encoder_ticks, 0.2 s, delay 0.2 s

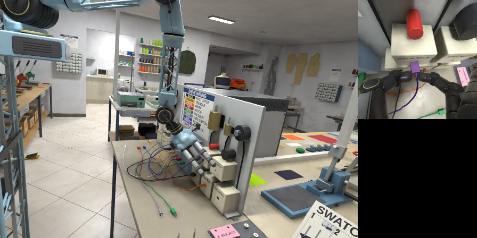R joints 28 73 7 108 0 -39 68, 717 -245 163, 60 -18 -78, -15 -98 12, 12, tips 0 -24 158, 30 124 157, 0 11 159, -30 125 157. Torso joints 948. Base. Camera 231 -982 565, 43 87 -24, 90 -41 11
2366,2873,2127,3278,2045,1609,2824,12,0,-24,158,30,124,157,0,11,159,-30,125,157,948,0,0,2048

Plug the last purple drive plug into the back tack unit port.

2361,2877,2128,3266,2048,1615,2822,8,0,-23,158,30,124,157,0,7,160,-30,125,156,947,0,0,2048
